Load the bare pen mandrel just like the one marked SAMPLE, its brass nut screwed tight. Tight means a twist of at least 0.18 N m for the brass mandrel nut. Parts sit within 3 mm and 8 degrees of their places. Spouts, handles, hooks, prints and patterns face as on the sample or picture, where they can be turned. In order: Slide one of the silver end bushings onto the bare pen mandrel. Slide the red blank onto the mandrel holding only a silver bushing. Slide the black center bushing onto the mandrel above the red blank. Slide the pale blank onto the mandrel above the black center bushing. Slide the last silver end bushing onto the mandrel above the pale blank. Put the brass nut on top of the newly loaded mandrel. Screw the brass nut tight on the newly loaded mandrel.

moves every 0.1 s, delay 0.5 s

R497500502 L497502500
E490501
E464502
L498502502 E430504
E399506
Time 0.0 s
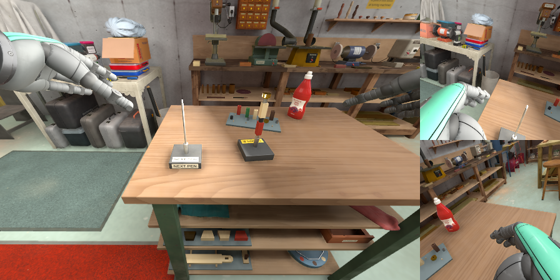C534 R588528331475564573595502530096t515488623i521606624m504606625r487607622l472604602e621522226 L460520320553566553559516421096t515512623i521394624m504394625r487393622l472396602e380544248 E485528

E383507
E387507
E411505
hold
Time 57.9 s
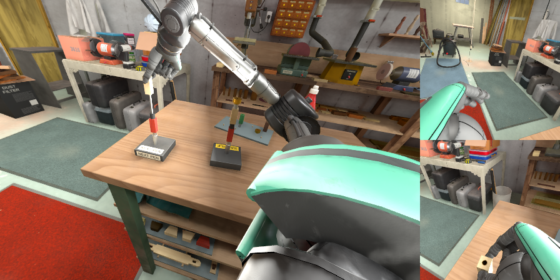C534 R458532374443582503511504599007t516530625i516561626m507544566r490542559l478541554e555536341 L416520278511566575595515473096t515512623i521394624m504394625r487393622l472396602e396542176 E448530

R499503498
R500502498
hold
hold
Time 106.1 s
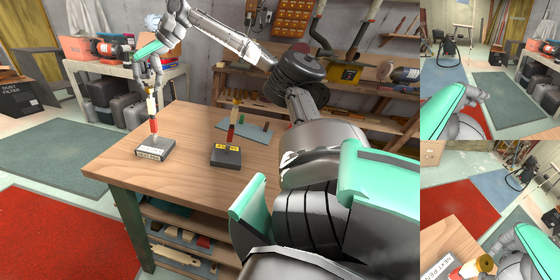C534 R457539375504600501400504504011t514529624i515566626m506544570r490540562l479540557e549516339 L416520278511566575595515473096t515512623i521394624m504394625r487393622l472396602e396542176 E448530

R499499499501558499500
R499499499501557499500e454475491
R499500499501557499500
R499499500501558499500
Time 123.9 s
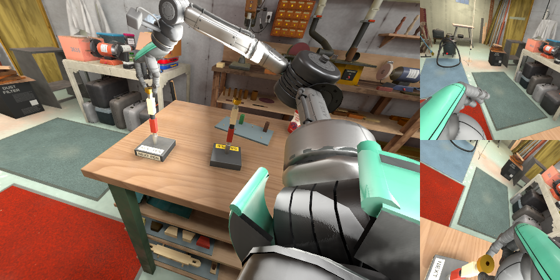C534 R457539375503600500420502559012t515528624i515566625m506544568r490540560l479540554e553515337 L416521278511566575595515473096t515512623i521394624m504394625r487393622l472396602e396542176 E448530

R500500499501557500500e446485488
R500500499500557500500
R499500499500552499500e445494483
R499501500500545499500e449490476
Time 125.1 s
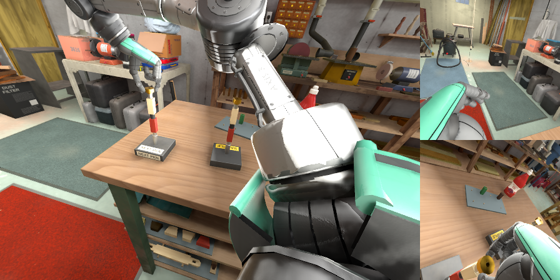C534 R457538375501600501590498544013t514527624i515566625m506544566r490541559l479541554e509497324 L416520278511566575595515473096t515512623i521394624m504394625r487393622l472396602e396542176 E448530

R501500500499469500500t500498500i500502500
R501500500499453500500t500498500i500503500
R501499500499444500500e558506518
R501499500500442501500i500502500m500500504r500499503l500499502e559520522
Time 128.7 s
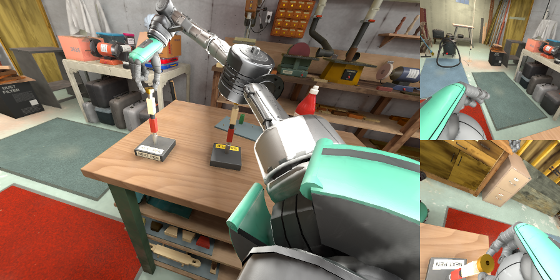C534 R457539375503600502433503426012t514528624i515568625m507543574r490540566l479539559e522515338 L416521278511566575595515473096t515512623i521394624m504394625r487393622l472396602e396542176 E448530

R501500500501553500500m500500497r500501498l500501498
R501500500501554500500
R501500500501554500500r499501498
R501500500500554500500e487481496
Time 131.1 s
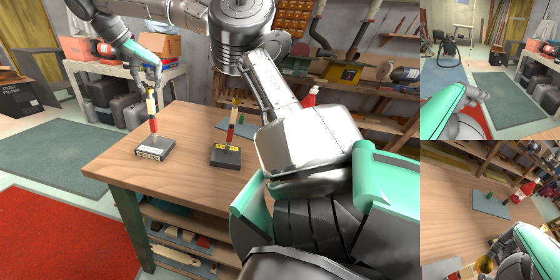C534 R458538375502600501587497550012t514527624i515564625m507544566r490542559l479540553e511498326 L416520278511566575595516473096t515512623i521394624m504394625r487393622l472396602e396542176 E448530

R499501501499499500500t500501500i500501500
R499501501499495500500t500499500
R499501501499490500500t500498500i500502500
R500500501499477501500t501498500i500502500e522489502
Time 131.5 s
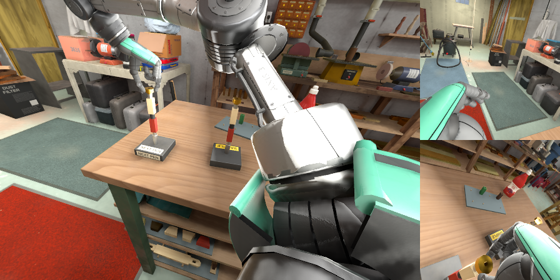C534 R458538375502600502590498544012t514527624i515565625m507544566r490542559l479540553e509497324 L416520278511566575595515473096t515512623i521394624m504394625r487393622l472396602e396542176 E448530

R501500500499460501500t501497500i500503500
R502500499499447500500i500503500e555499516
R501499499500443500500m500500502r500500502l500500502e559515522
R501499501500442501500m500499505r500498503e557526523
R500499501500442501500m499500506r500498504e554533520
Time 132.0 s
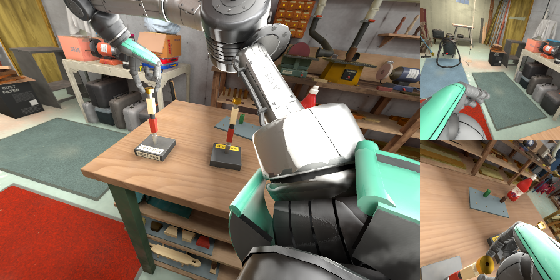C534 R457538375502600501585497552015t514525625i515567626m507544566r490542559l479540553e510497324 L416520278511566575595515473096t515512623i521394624m504394625r487393622l472396602e396542176 E448530

R500500501500442500500m499500505r500498504l500500502
R501500501500443500500m500500503
R501500501499443500500m500500502l500500502
R500500501498443500500m500500502r500500502l500500502
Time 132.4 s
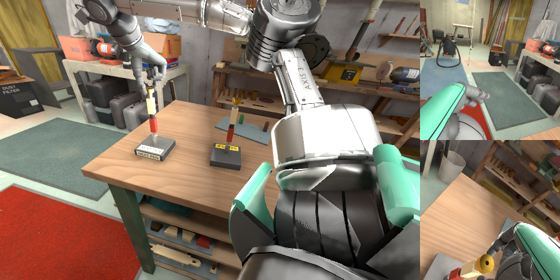C534 R457538375502600501529498596019t515523625i515570626m507544567r490542560l478540554e529496330 L416520278511566575595515473096t515512623i521394624m504394625r487393622l472396602e396542176 E448530

R499501501499442500500
R499501501499442501500r500501501e498510504
R499500501498442501500l501499501
R499499500498442500500
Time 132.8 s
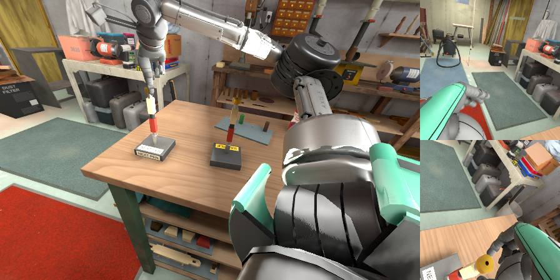C534 R457539375503600502451500587019t515522625i515571626m506544573r490539564l478540557e548509336 L416520278511566575595515473096t515512623i521394624m504394625r487393622l472396602e396542176 E448530

R498501499499442500500
R498501500500442500500
R498500500500447501500e439494497
R498500499499456500500
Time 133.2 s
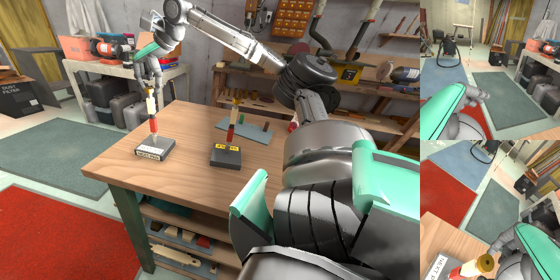C534 R457539375503600502403502524019t515522625i515571626m506544574r490540566l478540558e553516338 L416520278511566575595515473096t515512623i521394624m504394625r487393622l472396602e396542176 E448530

R499499499500465499500
R500500498500478499500
R501500499500490499500
R502500500
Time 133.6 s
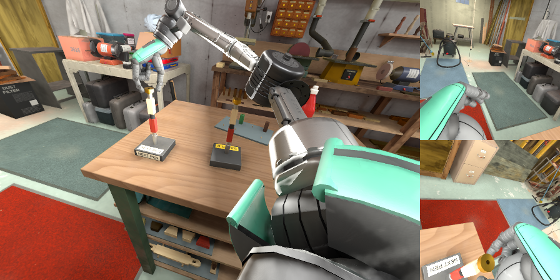C534 R457539375502600502415503447020t515522625i515571626m506544574r490540566l479539559e537517340 L416521278511566575595515473096t515512623i521394624m504394625r487393622l472396602e396542176 E448530

hold
hold
R499500499500501500500t500506500i500494500
R499500499500502500500
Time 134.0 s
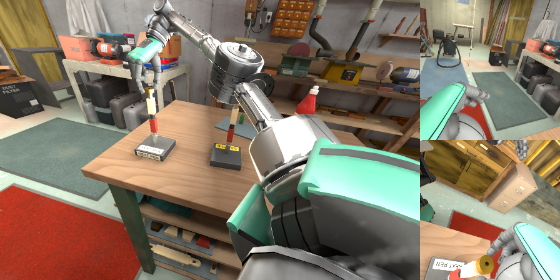C534 R456538375501600501445502417020t515522625i515571626m506544574r490540566l479539559e515515336 L416521278511566575595515473096t515512623i521394624m504394625r487393622l472396602e396542176 E448530

R500500500500505500500t500506500i500494500
R501499501501507500500t500501500i500498500
R501499501501511500500t501505498i501494498m500500499r500500499
R501500500500517500500t501506498i501492498m500500497r500500497l500500497
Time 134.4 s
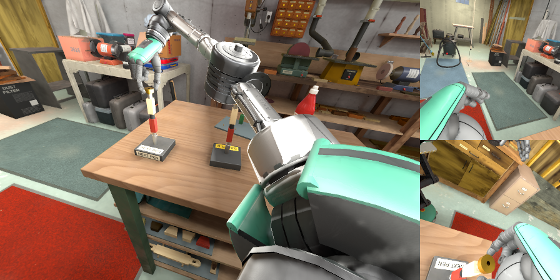C534 R457538375502600501445502416019t515522625i515571626m506544574r490540566l479539559e513515335 L416521278511566575595515473096t515512623i521394624m504394625r487393622l472396602e396542176 E448530

R501500501500530501500t501507499i501491498e550501508
R502499501500543501500m500500497r500500497
R503499500500551501500m500500497r500500497l501501498
R502499500500553501500m500500497l501501498
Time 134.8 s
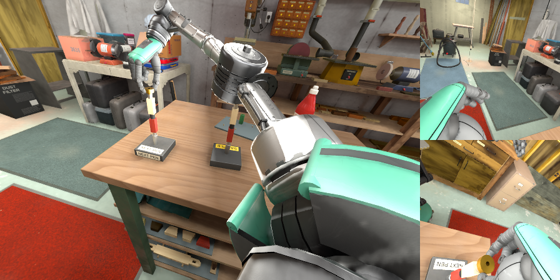C534 R456539375502600501440503420013t514527625i515567626m506544574r490540566l479539559e517515337 L416521278511566575595515473096t515512623i521394624m504394625r487393622l472396602e396542176 E448530

R502500500500554501500t501505499m500500497r500501498e543501495
R502500500500554501500
R502500500501554501500
R501500500501554500500m500500498r500501498l500500499
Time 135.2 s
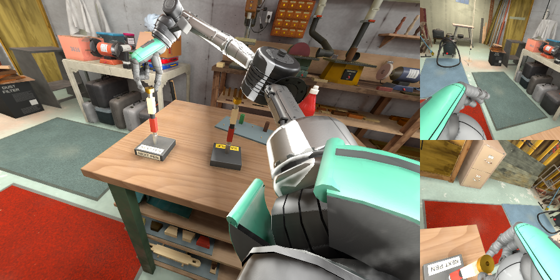C534 R457539375503600501410503456012t514528625i515566626m506544571r490540563l478539556e534515339 L416520278511566575595515473096t515512623i521394624m504394625r487393622l472396602e396542176 E448530

R501500500501554500500e496485496
R501500499500554500500
R501500499500554500500
R501500499500554500500e468476495
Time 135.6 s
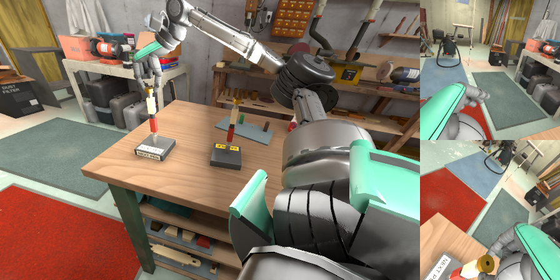C534 R457539375503600500404502529011t514529625i515567626m506544568r490541560l479540554e552516338 L416520278511566575595515473096t515512623i521394624m504394625r487393622l472396602e396542176 E448530

R501500500501553499500
R500499499501553499500
R499500499500554500500e451484490
R498500499500553500500t503506498
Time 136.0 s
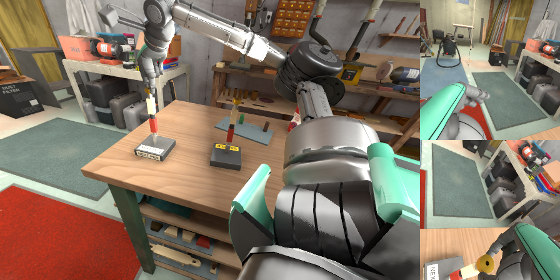C534 R457539375502600500450501587012t515528625i515567626m506544566r490541559l479541553e552512337 L416520278511566575595515473096t515512623i521394624m504394625r487393622l472396602e396542176 E448530

R498500499500549499500
R498500500500542499500e458499489
R498500500500527500500
Rt506507499i500495499
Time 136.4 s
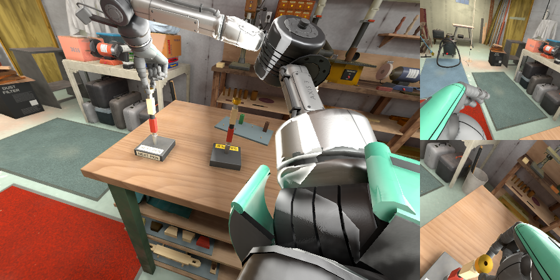C534 R458539375502600501522499598011t513528625i515565626m506544566r490541559l479541553e537503335 L416520278511566575595516473096t515512623i521394624m504394625r487393622l472396602e396542176 E448530

hold
hold
hold
R498501501499512500500e486492488
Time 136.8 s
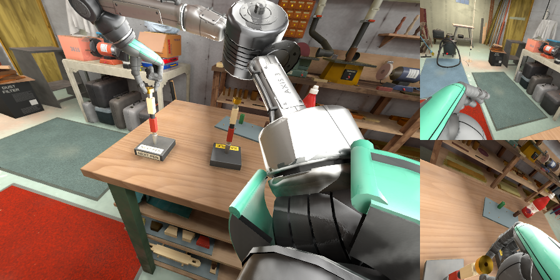C534 R458538375502600501576497565012t512527624i515564625m506544566r490541559l479541553e519501330 L416520278511566575595515473096t515512623i521394624m504394625r487393622l472396602e396542176 E448530

R498501501499521501500e474488481
R498500501500518501500
hold
hold
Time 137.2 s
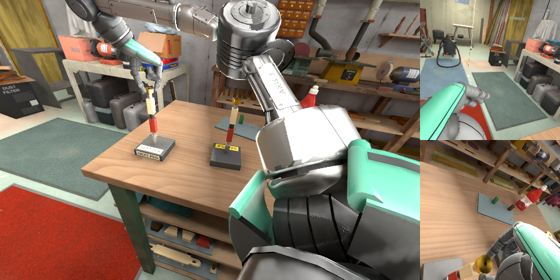C534 R458538375502600502579497561012t513527624i515564626m506544566r490541559l479541553e516500329 L416520278511566575595515473096t515512623i521394624m504394625r487393622l472396602e396542176 E448530

R500500501
hold
Rt502503499i500497499
R499500502500498500500t499500500i500501500
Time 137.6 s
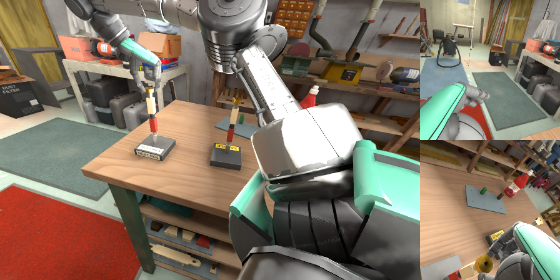C534 R458538375502600501590498544011t515528624i515565626m506544566r490541559l479541553e509497325 L416520278511566575595515473096t515512623i521394624m504394625r487393622l472396602e396542176 E448530

R499500502500495500500t500499500
R499500501500490500500t500498500i500501500e508493499
R500500500500480500500t501498500i500502500
R501499500500465500500t501497500i500502500
R501500500499455500500t500496500i500506499m500500502r500500502l500500502e547497513
